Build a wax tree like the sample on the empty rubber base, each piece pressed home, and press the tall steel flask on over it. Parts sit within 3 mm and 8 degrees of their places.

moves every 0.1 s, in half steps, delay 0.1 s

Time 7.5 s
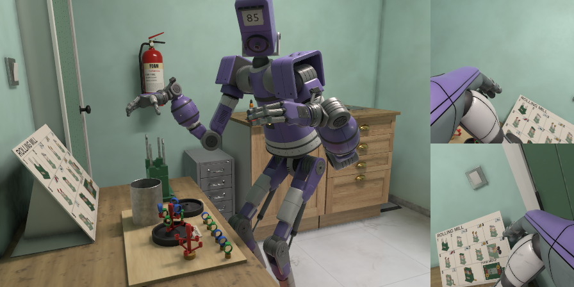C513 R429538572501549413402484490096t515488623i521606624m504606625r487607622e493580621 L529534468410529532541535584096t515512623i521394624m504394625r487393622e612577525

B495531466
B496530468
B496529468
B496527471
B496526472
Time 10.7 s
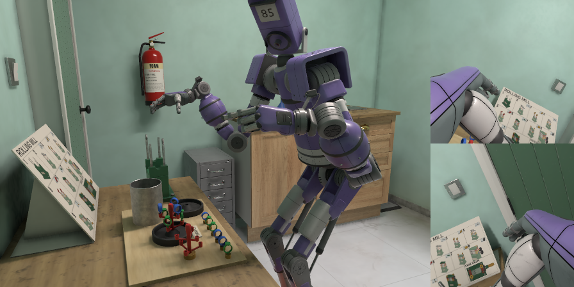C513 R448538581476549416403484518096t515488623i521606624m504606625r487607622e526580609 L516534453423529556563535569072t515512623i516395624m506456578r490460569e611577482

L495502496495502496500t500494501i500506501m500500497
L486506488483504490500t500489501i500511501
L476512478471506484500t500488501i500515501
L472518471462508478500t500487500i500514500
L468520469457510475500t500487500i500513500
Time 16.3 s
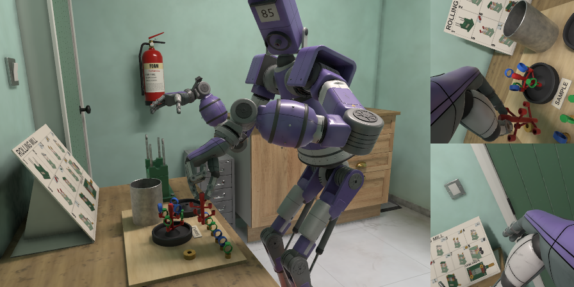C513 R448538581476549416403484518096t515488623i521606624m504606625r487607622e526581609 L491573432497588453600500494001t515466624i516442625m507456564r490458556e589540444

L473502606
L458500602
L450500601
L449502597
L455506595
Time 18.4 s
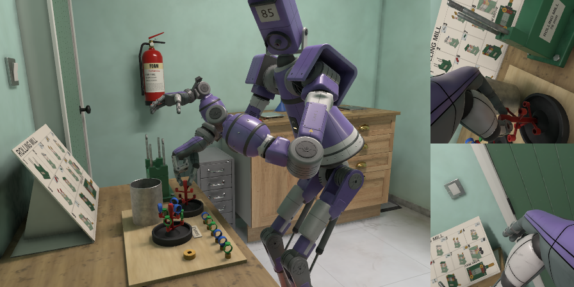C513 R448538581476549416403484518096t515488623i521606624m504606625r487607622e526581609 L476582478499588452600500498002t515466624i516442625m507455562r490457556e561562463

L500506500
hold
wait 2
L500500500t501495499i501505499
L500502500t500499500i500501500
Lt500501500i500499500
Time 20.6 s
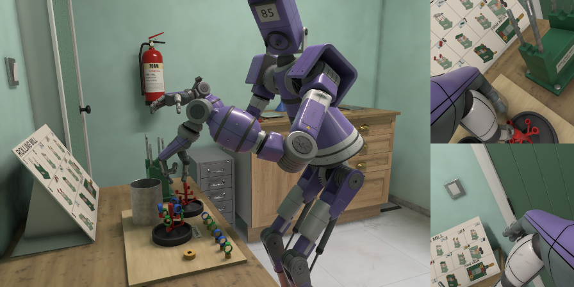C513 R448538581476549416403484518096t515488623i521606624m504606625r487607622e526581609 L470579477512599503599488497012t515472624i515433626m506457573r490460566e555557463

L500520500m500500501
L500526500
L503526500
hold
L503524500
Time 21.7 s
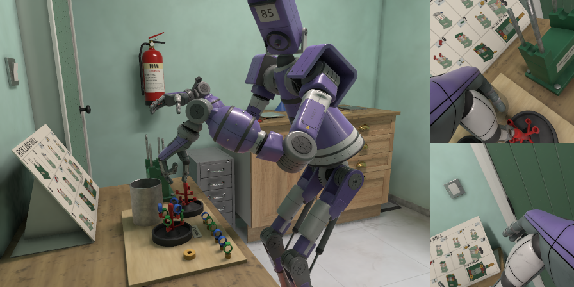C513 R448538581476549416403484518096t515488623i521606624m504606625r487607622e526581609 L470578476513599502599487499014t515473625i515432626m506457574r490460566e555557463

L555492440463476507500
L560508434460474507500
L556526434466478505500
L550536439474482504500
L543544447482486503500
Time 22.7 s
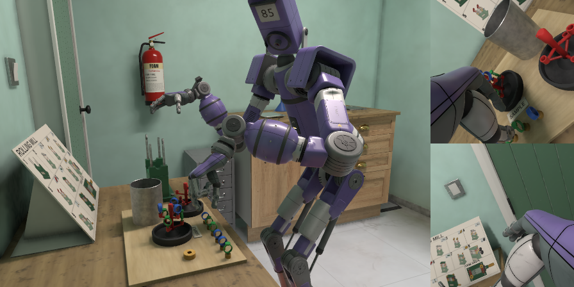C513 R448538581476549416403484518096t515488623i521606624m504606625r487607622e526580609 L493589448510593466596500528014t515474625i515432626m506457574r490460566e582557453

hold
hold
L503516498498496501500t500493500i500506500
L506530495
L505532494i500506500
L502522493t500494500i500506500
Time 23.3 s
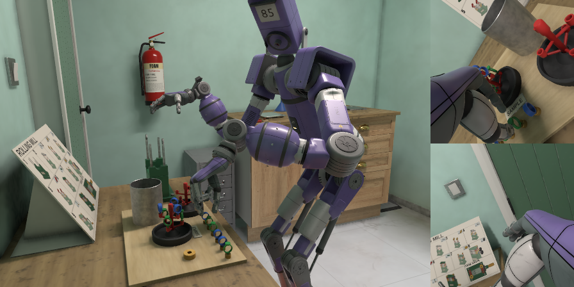C513 R448538581476549416403484518096t515488623i521606624m504606625r487607622e526581609 L493592448511593466595500530008t515470625i515436626m506457574r490460566e584558454

L502514496t500495500i500506500
Lt500494500i501506500
L500502500500498500500t501497499i501504499
Lt501493497i501508497m500500498r500499499
Lt502491496i502510496m500500497r500500497
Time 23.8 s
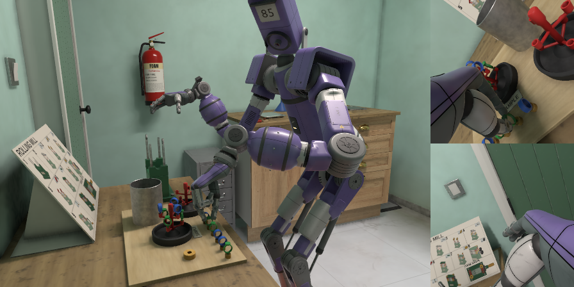C513 R448538581476549416403484518096t515488623i521606624m504606625r487607622e526580609 L494595447510593465595501530001t514465625i516441627m506457574r490460566e585558454

hold
Lm500500497r500500497
Li501508497m500500497r500500497
hold
Lm500500497r500500497
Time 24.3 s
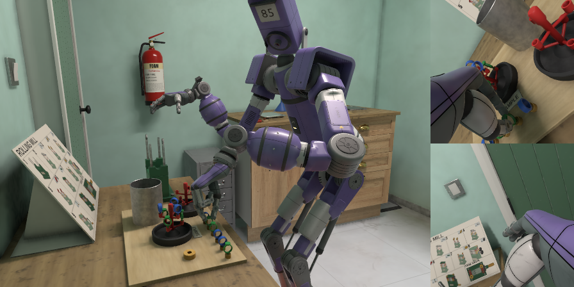C513 R448538581476549416403484518096t515488623i521606624m504606625r487607622e526581609 L494595447511593466595501531001t515465624i516442625m506457570r490460561e585558455

hold
L500498500m500500497r500499497
L500492500
L500482500m500500497r500499498
L500466500
L498454501500502500500
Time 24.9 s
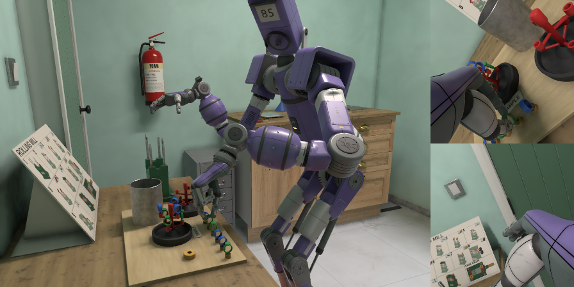C513 R448538581476549416403484518096t515488623i521606624m504606625r487607622e526581609 L494593447511593466595500531001t515465624i516442625m506456566r490459557e585558454

L488442514500512500500m500499498r500498499
L477436529500522500500e473476487
L465434548500534500500
L456438559499542498500
L449452569500544500500
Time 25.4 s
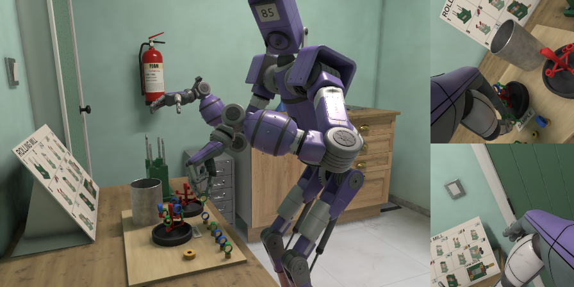C513 R448538581476549416403484518096t515488623i521606624m504606625r487607622e526580609 L489578453505593464599501516001t515465624i516442625m506455563r490457556e579553451

L446466572502542499500
L450494567502538499500
L458518555501530502500
L476542532501516502500
L491554511
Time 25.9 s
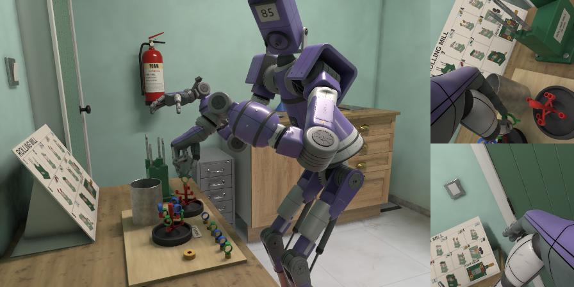C513 R448538581476549416403484518096t515488623i521606624m504606625r487607622e526580609 L476573470493593464598500481001t515465624i516442625m506455563r490457556e567554455

L498554501
L502542499
L502524499
hold
hold
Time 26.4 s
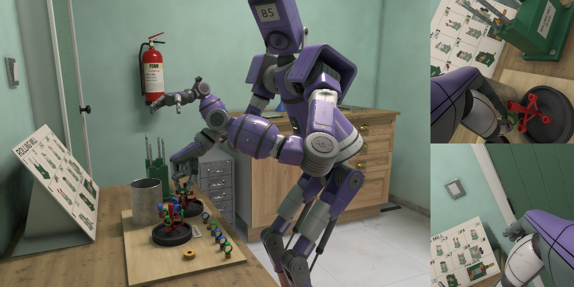C513 R448538581476549416403484518096t515488623i521606624m504606625r487607622e526580609 L475584471492593465598500479001t515465624i516442625m506455563r490457556e569558457

hold
L497502500
L496504498498500501500
L496506498
L499508498
L500508500
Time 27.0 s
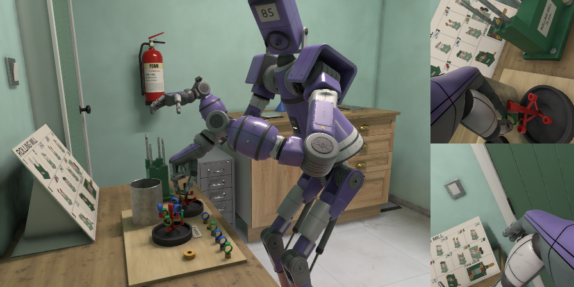C513 R448538581476549416403484518096t515488623i521606624m504606625r487607622e526580609 L474585471492593464598501479001t515465624i516442625m506455563r490457556e569558457

L500508500
hold
L500502500
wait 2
Lt501496499i501504499
L500502500t499500500i500501500
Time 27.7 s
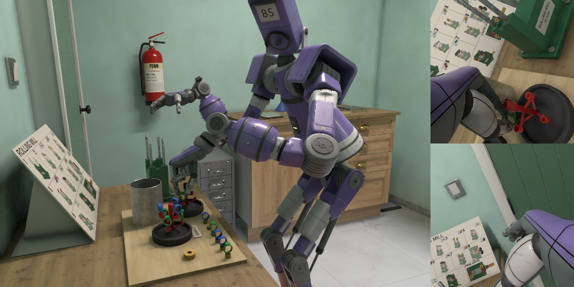C513 R448538581476549416403484518096t515488623i521606624m504606625r487607622e526580609 L474586471492593464598501479001t515465624i516442625m506455563r490457556e570559458

Lt500501500i500499500
L500500500502500499500t500502500i499498500
L499486498511500495500t501502500i500498500
L496472495520496490500t501503500i500497500
L495472494524478492500t500504500i499495500m500500502r500502504
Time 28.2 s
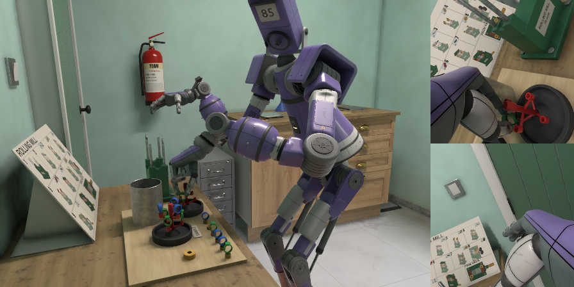C513 R448538581476549416403484518096t515488623i521606624m504606625r487607622e526580609 L474586471493594467598500479005t515467624i516439626m506455563r490457556e569558457

L494484492522460496500m500501507r500503506
L495492489519446499500m500500506r500503507
L496496488517438500500t500501500m500500503r500501506
L495498486516436501500m500501504r500500504
L493498488516438501500r500500503
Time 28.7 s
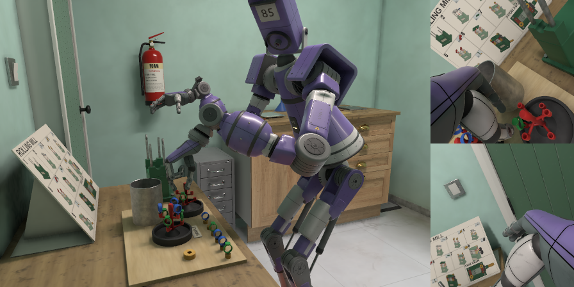C513 R448538581476549416403484518096t515488623i521606624m504606625r487607622e526580609 L473582469504599486599498516011t515471624i515434626m506456569r490460563e563559461

L496498488516436501500m500500505
L496500488516436501500m500500502
L496502488516440501500m500499502
L496506488514444502500
L497510490510458500500
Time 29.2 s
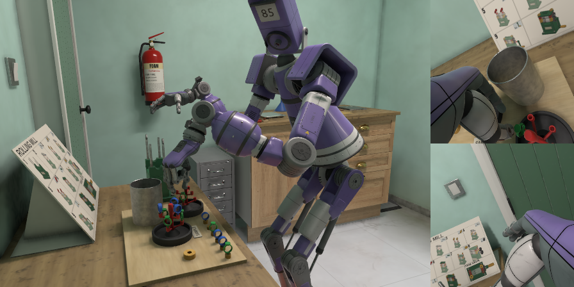C513 R448538581476549416403484518096t515488623i521606624m504606625r487607622e526580609 L472581466506600505575492566011t515471624i515434626m506457573r490460566e556563468

L497510492507470500500
L498506497503484500500
L500502500
hold
hold
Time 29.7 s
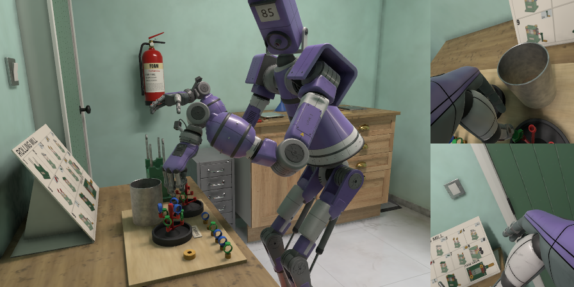C513 R448538581476549416403484518096t515488623i521606624m504606625r487607622e526580609 L471583465503599512557488582011t515471624i515434626m506456574r490460566e553564472

L500504500
L500510500502502499500
L500514500e504498495
L500514500
L500516500499500498500
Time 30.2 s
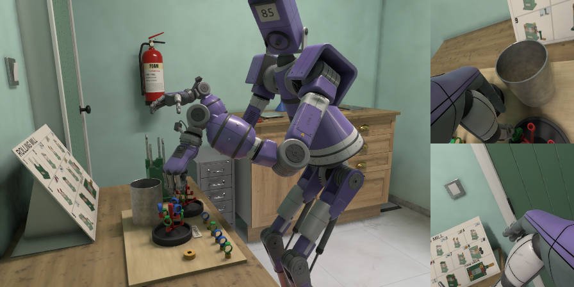C513 R448538581476549416403484518096t515488623i521606624m504606625r487607622e526580609 L472584465504599512557488581011t515471624i515434626m506456574r490460566e553564471

L500522500
hold
L503520500
Lt500501501
hold
hold
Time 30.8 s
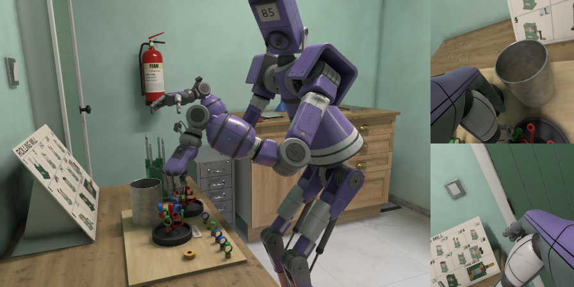C513 R448538581476549416403484518096t515488623i521606624m504606625r487607622e526580609 L471585465504599513557487581011t515471624i515434626m506456574r490460566e553563471

L503500500t500504501i500498500
L503480500t500504501
L502454499496504501500t500505501
L507438492496510501500t500501500
L524458475489528498500t500499499
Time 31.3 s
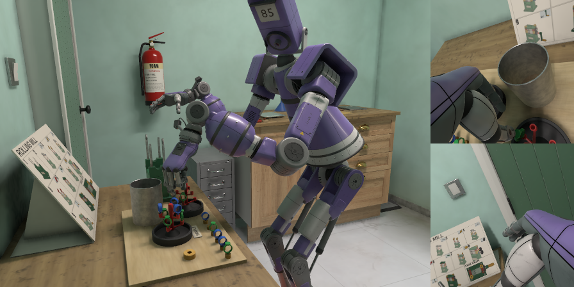C513 R448538581476549416403484518096t515488623i521606624m504606625r487607622e526580609 L472581465505599512558488581016t515475625i515433626m506456574r490460566e552562470

L541484455479544495500
L554504446474556494500
L556510444476556495500
L556522444479550495500
L553534444482542496500
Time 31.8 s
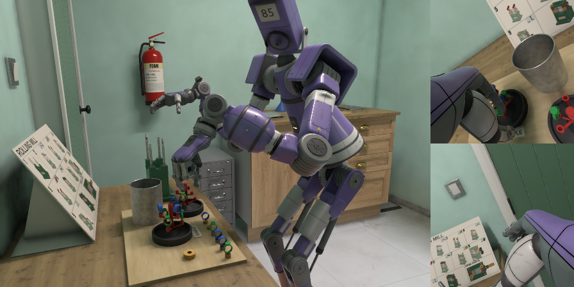C513 R448538581476549416403484518096t515488623i521606624m504606625r487607622e526580609 L483576454509599492584497554015t515474624i515432626m506456574r490460566e566558458

L549544449486532498500
L543548457492522499500
L532542466494514499500e555484484
L522530476496508498500
L512516486497504500500
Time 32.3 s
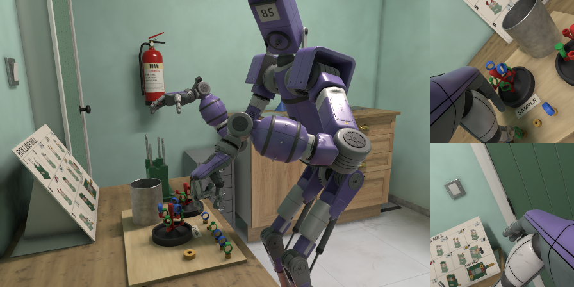C513 R448538581476549416403484518096t515488623i521606624m504606625r487607622e526580609 L494587441507597478595500530015t515474624i515432626m506456574r490460566e587554451

hold
hold
hold
L500516500500498500500t500496500i500507499
L503530498500496500500
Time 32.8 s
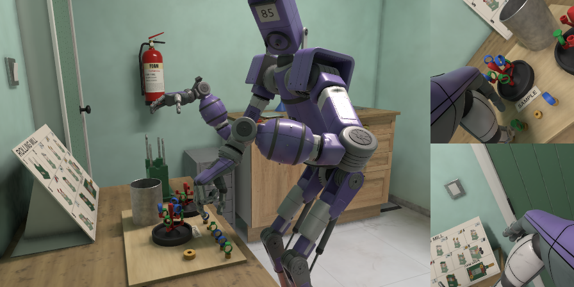C513 R448538581476549416403484518096t515488623i521606624m504606625r487607622e525581609 L496589439507597477596500528015t515474624i515433626m506456574r490460566e590553451

L505534496500496500500t500496500i500506500
L504524495t500496500i501504500
L500514497i501504500
Lt500496500i501505500
Lt500496500i500504500
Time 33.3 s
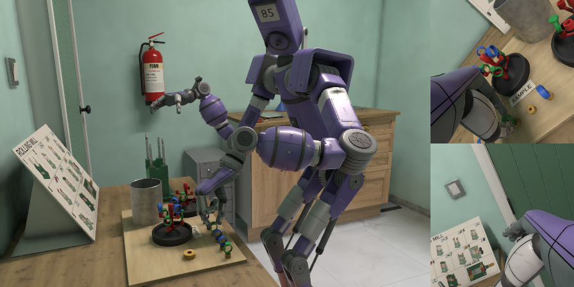C513 R448538581476549416403484518096t515488623i521606624m504606625r487607622e526581609 L496595438507597477595500530004t515468624i516441625m506456574r490460566e591555452

Lt499500500i500501500
Lt500496499i500505498m500500499r500500499
Lt501492497i501508496m500500497r500500497
Li501508497
Lt501492498m500500497r500500497
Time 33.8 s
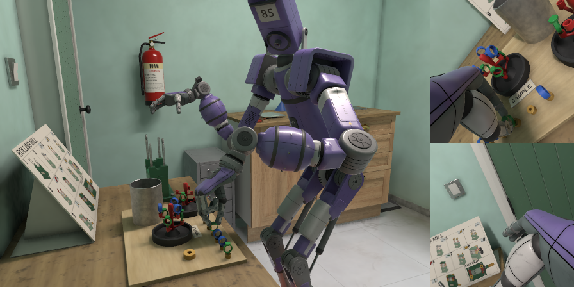C513 R448538581476549416403484518096t515488623i521606624m504606625r487607622e526581609 L496595438507597477595500530002t515467624i516444625m506456572r490460564e591555452

Lt500496499i500504499m500500497r500500497
Lm500500497
Lm500500497r500499498
L500492500
L500480500
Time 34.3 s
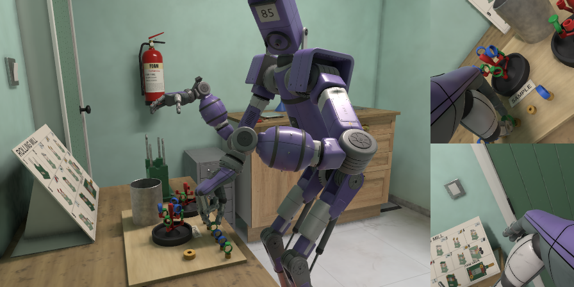C513 R448538581476549416403484518096t515488623i521606624m504606625r487607622e526581609 L496595438507597477595500530002t515467624i516443625m506456568r490459560e591555452

L500464500
L498450504500498500500
L485442523502490499500
L470438547500480500500
L458444568500470500500
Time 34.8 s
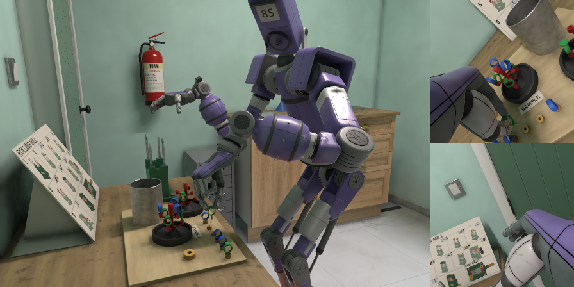C513 R448538581476549416403484518096t515488623i521606624m504606625r487607622e526581609 L494583442508597478594500535002t515467624i516443625m506456568r490459560e587553451

L450446581500464500500
L446454586500466500500t501495499i501505499
L444462590499468498500t501494498i501506498m500500499r500499499
L442476594499470498500t501493498i501507498m500500498
L442488597500474500500t501492498i501508497m500500497r500499498e400476546
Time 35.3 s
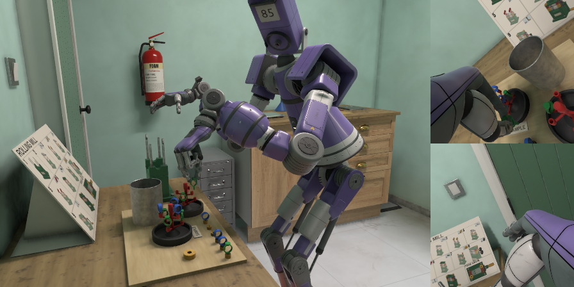C513 R448538581476549416403484518096t515488623i521606624m504606625r487607622e526581609 L481571463515597481579500561002t515467624i516443625m506456567r490458560e559558461

L445504594500478500500r500499498e418440513
L455518575500482500500m500499498r500499498e436430500
L473540542502488499500t501491498m500499498r500499498e468466504
L490558517e498506504
L500560503
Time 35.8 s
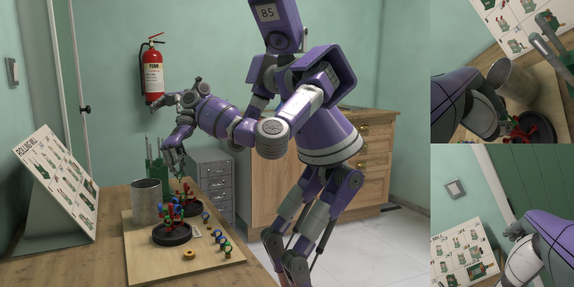C513 R448538581476549416403484518096t515488623i521606624m504606625r487607622e526580609 L470576482518597483568500573002t515466624i516444625m507455564r490457557e540548468

L502548499t501494499i501505499
L502526499t501496499i500503499m500501502r500501502
L500510500m500501503
Lt501497499i501505499m500501503r500502503
Lm500501503
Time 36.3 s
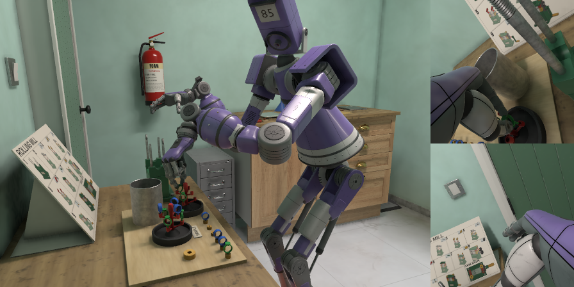C513 R448538581476549416403484518096t515488623i521606624m504606625r487607622e525581609 L470584482518597484569500573002t515466624i516442625m507456565r490458558e542552468

hold
L500502500
L497504500
L497506500
L500508500
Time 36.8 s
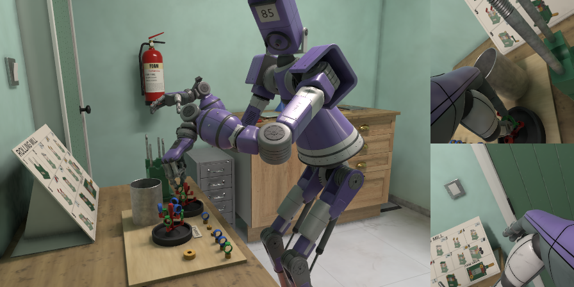C513 R448538581476549416403484518096t515488623i521606624m504606625r487607622e525581609 L470585482518597484569500573002t515467624i516443626m507457568r490459559e542552468

L501508502
L500506500
L500504500
hold
hold
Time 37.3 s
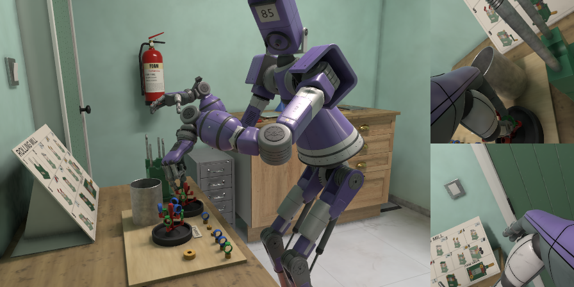C513 R448538581476549416403484518096t515488623i521606624m504606625r487607622e525581609 L470586482518597484569500573002t515467624i516443626m507457568r490459559e542553469

hold
L500502500t500498499i500502499
Lt499500500i500501500
Lt500501500i500499500
L500498500t500502500i500498500
L500484500508500504500t501502500i500497500
L500472497515504507500t501503500i500496500
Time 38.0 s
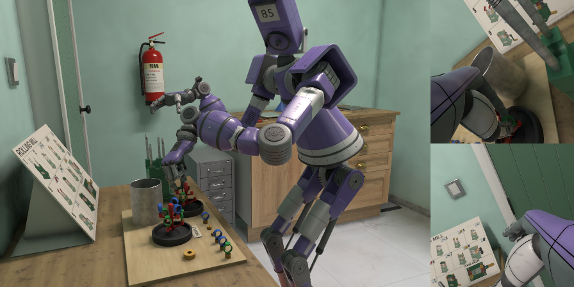C513 R448538581476549416403484518096t515488623i521606624m504606625r487607622e525581609 L470586482518597484569500573004t515469625i516442626m507456568r490459559e542553469

L499474496516518505500t500504500i499493500m500500502r500501502
L496486498514534502500t500502500r500501504
L493494500513548498500m500499503r500501505
L491498501513556498500m500500502r500500504
L491498501512560499500m500500502r500500503e529482469
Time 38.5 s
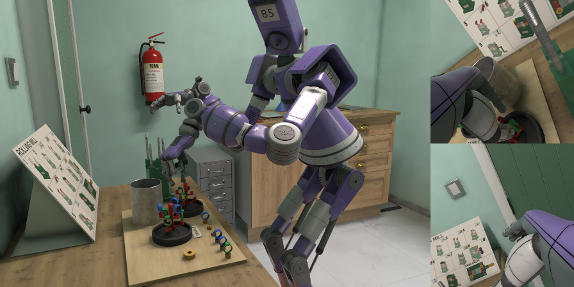C513 R448538581476549416403484518096t515488623i521606624m504606625r487607622e525581609 L469582482513599493583493555012t515472624i516435626m507456570r490460563e547551463

L491498501512560499500m499500502e526480471
L491498501513562498500m499500502
L491500501513562498500m500500502
L490502500513558501500m500500502
L490506500512552499500
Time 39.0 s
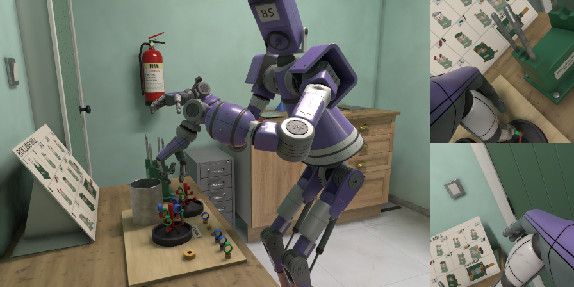C513 R448538581476549416403484518096t515488623i521606624m504606625r487607622e526580609 L467581483512599497599488502012t515472624i515434626m506456573r490460566e553547457

L493508500509542499500
L494508502507528500500
L497506500503514500500
hold
hold
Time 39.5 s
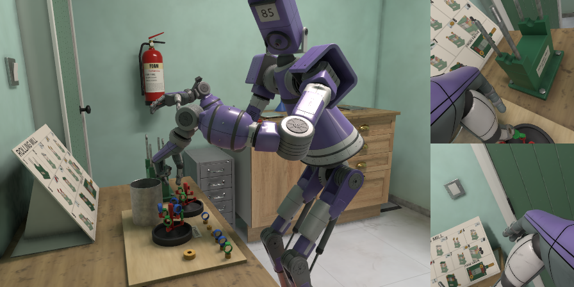C513 R448538581476549416403484518096t515488623i521606624m504606625r487607622e526580609 L465583483512599500594488469012t515472624i515434626m506456574r490460566e552546457

L500504500
L500510500
L500514500
L500514500
L500516500
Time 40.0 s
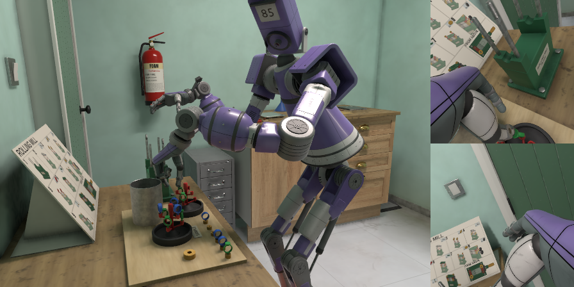C513 R448538581476549416403484518096t515488623i521606624m504606625r487607622e526580609 L465584483512599500595488469012t516472624i515434626m506456574r490460566e552546457

L503520500t499499500
L503522500
hold
hold
L503496498t500501500i500498500
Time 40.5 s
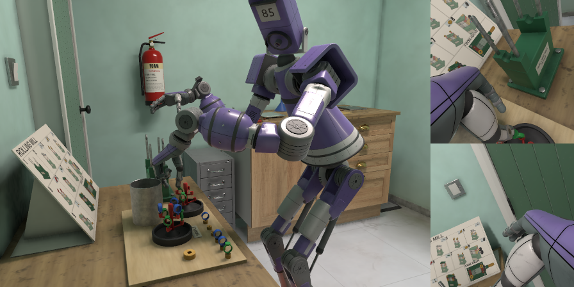C513 R449538581476549416403484518096t515488623i521606624m504606625r487607622e526580609 L465585483512599499595488470012t515473624i515434626m506456574r490460566e552547457

L503474498
L506448491498498501500
L513442478494492502500t500501500
L531462450486484505500
L543488424480476507500
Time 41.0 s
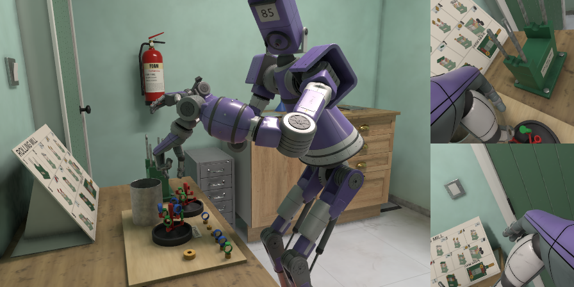C513 R448538581476549416403484518096t515488623i521606624m504606625r487607622e526580609 L467575480512599497596488474014t515474624i516433626m506456574r490460566e552543455

L553500409478472506500
L553504409476470505500
L552504412476470505500e566476469
L553504410475470506500
L553506410476472505500
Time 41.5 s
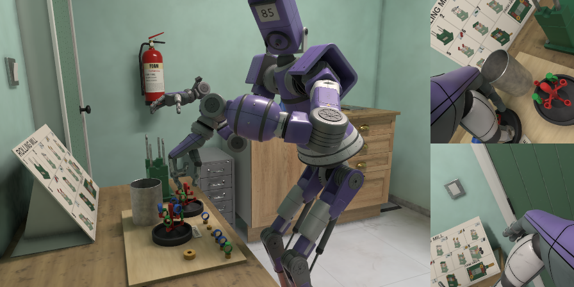C513 R448538581476549416403484518096t515488623i521606624m504606625r487607622e526580609 L480575456509597479600491502014t515474624i516433626m506456574r490460566e569539446

L551514413481476504500
L545520420485482503500
L544526421488486504500
L540532426490488503500
L540536429491490501500
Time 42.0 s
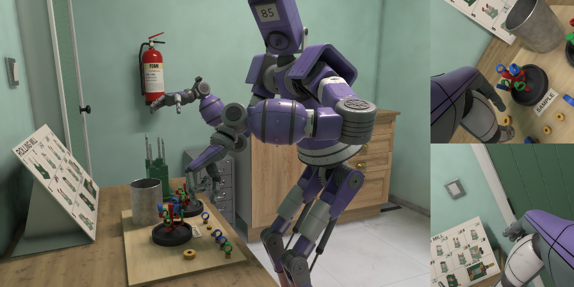C513 R448538581476549416403484518096t515488623i521606624m504606625r487607622e526580609 L493580433510594466598497521014t515474624i516433626m506456574r490460566e585533442

L541536428493492500500
L539532432494492502500
L532526445494494502500
L522520462496496501500
L512512479
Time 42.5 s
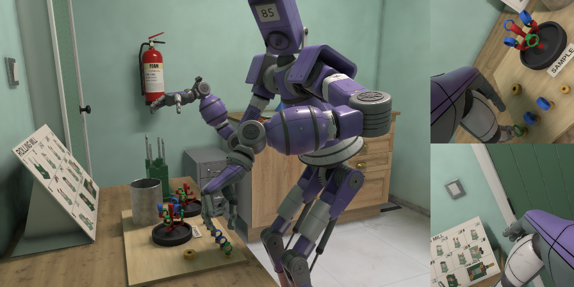C513 R448538581476549416403484518096t515488623i521606624m504606625r487607622e526580609 L502588416511592462596499527014t515474624i516433626m506456574r490460566e594529440

L504504492498498501500
hold
hold
L503514498502498499500t500497500i500504500
L506528495502496499500t500495500i500506500
